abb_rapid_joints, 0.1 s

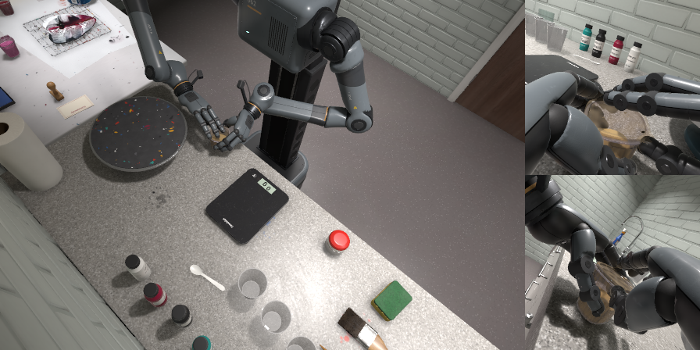R joints 87 63 -111 113 -133 -19 -147, 416 24 44, 10 53 -85, 17 83 53, 41, tips 23 68 108, 31 122 115, 6 128 119, -20 125 113. L joints -11 36 -58 126 -62 -69 145, 424 74 38, 73 -45 -52, -61 -77 -18, 53, tips 18 -14 124, 28 -91 125, 6 -77 124, -14 -43 56. Torso joints 698. Camera 878 575 928, -44 -29 -85, -67 74 9
T_ROB_R: MoveAbsJ [87.5,63.3,-111.2,113.4,-133.3,-19.1,-146.5], vmax, fine, tool0;
T_ROB_R: g_MoveTo 40.7;
T_ROB_R: Set_thumb [23.3,68.1,107.9];
T_ROB_R: Set_index [30.9,122.4,115.2];
T_ROB_R: Set_middle [5.6,128.2,119.1];
T_ROB_R: Set_ring [-19.8,125.0,113.3];
T_ROB_L: MoveAbsJ [-10.9,36.4,-58.1,125.7,-62.3,-68.5,145.3], vmax, fine, tool0;
T_ROB_L: g_MoveTo 53.5;
T_ROB_L: Set_thumb [18.5,-14.1,123.6];
T_ROB_L: Set_index [27.6,-91.4,125.5];
T_ROB_L: Set_middle [5.6,-76.7,124.4];
T_ROB_L: Set_ring [-13.6,-43.0,56.4];
Set_torso [698.1];

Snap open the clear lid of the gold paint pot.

T_ROB_R: MoveAbsJ [87.9,63.5,-111.2,113.7,-133.2,-19.3,-146.2], vmax, fine, tool0;
T_ROB_R: g_MoveTo 25.6;
T_ROB_R: Set_thumb [26.6,77.5,98.4];
T_ROB_R: Set_index [31.0,123.5,115.1];
T_ROB_R: Set_ring [-19.3,125.0,113.3];
T_ROB_L: MoveAbsJ [-10.8,36.3,-58.4,124.9,-62.5,-68.6,145.2], vmax, fine, tool0;
T_ROB_L: g_MoveTo 37.9;
T_ROB_L: Set_thumb [15.5,-38.1,119.0];
T_ROB_L: Set_index [31.6,-84.6,126.4];
T_ROB_L: Set_middle [4.6,-60.1,119.5];
T_ROB_L: Set_ring [-13.5,-43.0,56.3];
